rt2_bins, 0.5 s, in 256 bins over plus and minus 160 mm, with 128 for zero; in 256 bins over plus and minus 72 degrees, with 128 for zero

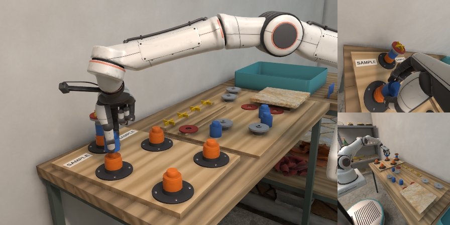R 764 337 942, 0 0 -100, 59 -80 0, 38, tips 22 33 177, 34 92 178, 9 93 178, -15 61 79, -31 59 73. Base. Camera 151 1050 1355, 47 -81 -34, -87 -49 -4

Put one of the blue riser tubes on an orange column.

0 131 127 124 128 128 128 211 128 128 128 128 128 128 128 128 128 128 128 128 128 128 128 128 128 128
